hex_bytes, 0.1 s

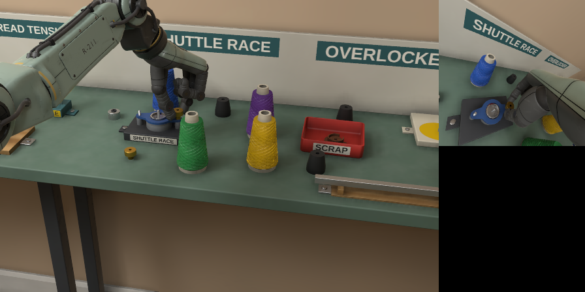R -78 485 986, 0 100 0, 77 0 64, 4, tips 19 39 148, 23 73 150, 8 52 79, -13 49 71. Camera 546, 0 50 87, 100 -1 0

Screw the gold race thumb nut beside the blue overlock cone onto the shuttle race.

8017FE8047FE7F497AFFF8047F280180181580980080E7F1800800800
